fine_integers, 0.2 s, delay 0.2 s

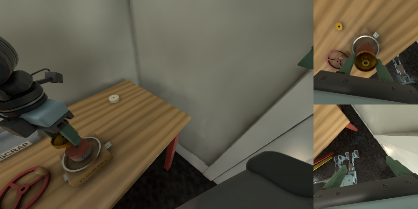R 299 -399 344, 0 0 -100, 0 -100 0, 110. L 447 148 154, -1 -1 -100, -55 -83 1, 57. Base. Camera 223 -30 409, 69 -26 -68, -35 -93 0
29911,-39940,34394,-31411,1,-6,11000,44705,14806,15358,30000,-9039,-60,5665,0,0,0

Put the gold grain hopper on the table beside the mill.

29894,-39916,34409,-31414,1,-9,11000,47430,14433,20030,30081,-9070,-55,4235,-8,12,-1
